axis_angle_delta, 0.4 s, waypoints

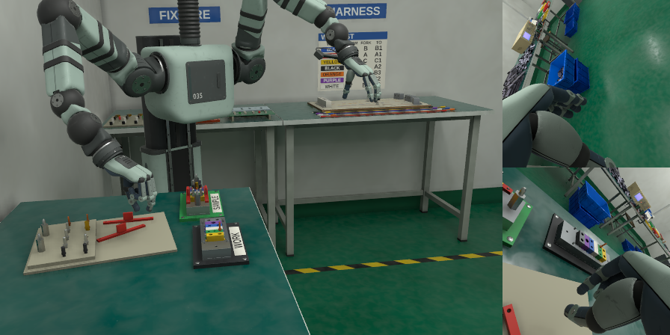R 447 -412 73, 8 4 -100, 85 51 9, 8, tips 12 25 104, 13 53 105, 6 37 62, -8 34 55. L 481 289 235, 0 0 -100, -100 0 0, 81, tips 13 10 103, 18 -89 104, 3 -89 105, -11 -90 102. Base. Camera 1299 -837 416, -73 63 -27, 66 75 -3

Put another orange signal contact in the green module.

right position: -12.9 -6.6 -1.0; rotation: -0.14 0.94 0.32 0.3; gripper: 0.8; thumb: 0.0 0.0 0.0; index: 0.0 0.0 0.0; middle: 0.0 0.0 -0.1; ring: 0.0 0.0 -0.1
left position: 0.0 0.0 0.0; rotation: -0.27 -0.96 0.11 0.1
base: 0.0 0.0 0.0
